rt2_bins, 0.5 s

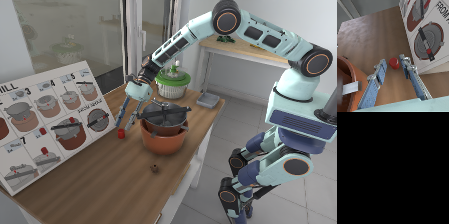R 603 394 58, -1 75 -66, 100 2 0, 40. Base. Camera 176 896 547, 35 -76 -55, -88 -46 8

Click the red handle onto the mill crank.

0 127 137 105 128 128 128 182 128 128 128
